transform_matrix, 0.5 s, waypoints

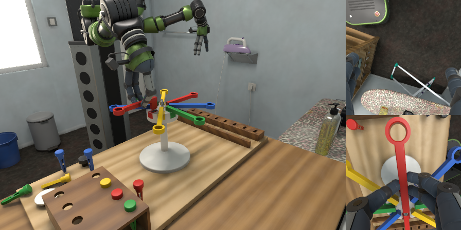R 364 -445 240, -6 3 -100, -91 41 7, 6, tips 0 -12 145, 12 11 146, -12 11 146. L 330 382 260, 0 0 -100, 17 99 0, 126, tips 0 75 145, 12 -74 147, -12 -74 147. Base. Camera 655 -944 449, -34 85 -41, 93 36 -3
right matrix: -0.416 -0.907 -0.060 0.364 -0.909 0.415 0.032 -0.445 -0.004 0.068 -0.998 0.240; gripper: 0.006; thumb: 0.000 -0.012 0.145; index: 0.012 0.011 0.146; middle: -0.012 0.011 0.146
left matrix: -0.986 0.167 0.003 0.330 0.167 0.986 -0.002 0.382 -0.003 -0.002 -1.000 0.260; gripper: 0.126; thumb: 0.000 0.075 0.145; index: 0.012 -0.074 0.147; middle: -0.012 -0.074 0.147
base: 0.000 0.000 0.000

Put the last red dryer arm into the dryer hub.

right matrix: -0.410 -0.910 -0.061 0.365 -0.912 0.409 0.032 -0.446 -0.004 0.069 -0.998 0.225; gripper: 0.000; thumb: 0.000 0.007 0.137; index: 0.012 -0.005 0.138; middle: -0.012 -0.006 0.138
left matrix: -0.986 0.167 0.004 0.330 0.167 0.986 -0.002 0.382 -0.004 -0.001 -1.000 0.260
